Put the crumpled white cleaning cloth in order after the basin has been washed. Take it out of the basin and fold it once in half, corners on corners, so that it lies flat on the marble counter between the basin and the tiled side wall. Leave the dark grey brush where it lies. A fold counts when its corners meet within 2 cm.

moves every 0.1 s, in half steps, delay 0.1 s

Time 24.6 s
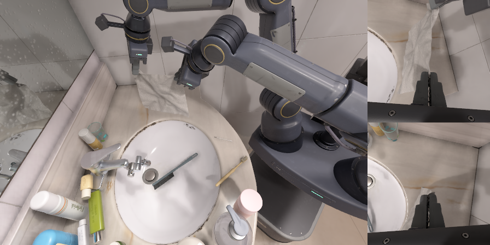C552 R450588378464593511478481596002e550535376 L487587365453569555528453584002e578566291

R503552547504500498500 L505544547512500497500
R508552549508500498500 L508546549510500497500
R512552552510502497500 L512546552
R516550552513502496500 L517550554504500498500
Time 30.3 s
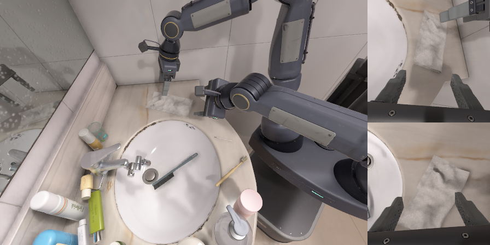C552 R475603383468595498484497599100e570531376 L507601352452567557523447582070e589557261

R539458499501510497500 L523458473
R522478500 L514476487
hold
R502498499 L503498501
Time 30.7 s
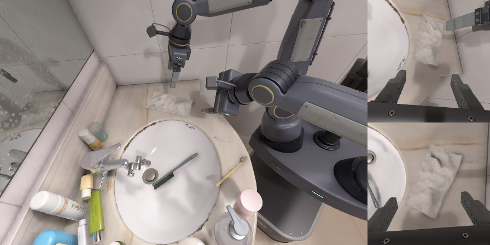C552 R480598383469595500488496599100e575530374 L510595348452567557523447582070e593555259

hold
hold
hold
R494510501504488498460
R482522504507472492460
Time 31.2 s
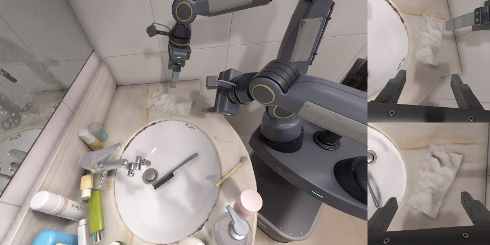C552 R479598382470595500485496599100e574530375 L510595348452567557523447582070e593555259

R471536505510458489460
R466542508511450486500
R463546507512446483460
R461548508514444482460
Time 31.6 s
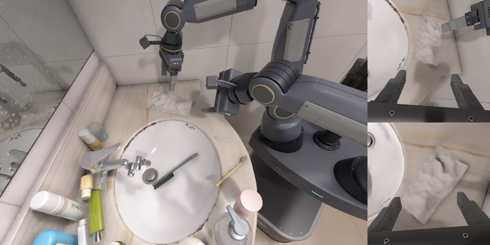C552 R472607384481598498452492587065e560533377 L509595348452567557523447582070e593555259

R463548507513442485470
R463548507513442485500
R463546507513444485500
R462546505513444485500
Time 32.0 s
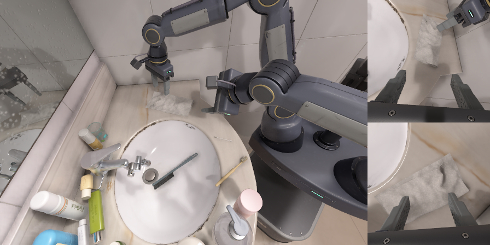C552 R465617385492600501423492563056e543538378 L510595348452567557523447582070e593555258

R465546506513446485500
R470544506509454487500
R478542504506466490500
R487538504506478495500
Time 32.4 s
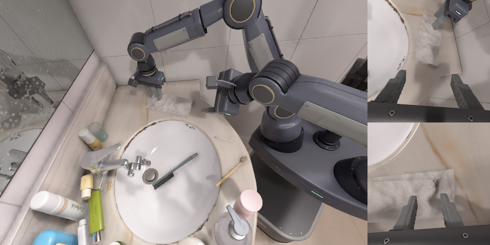C552 R457627386501600508405499530035e531546378 L509595348452567557523447582070e593555258

R494534501504486498500
R497530499502492499500
R500530500
R501528502
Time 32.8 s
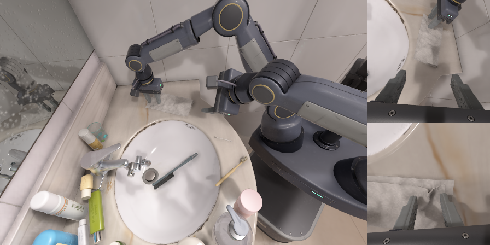C552 R455634387502599510402500521035e527548378 L510595348452567557523447582070e593555258

R503516501
R503508501500500500509
R499508503
R495508503500500500518
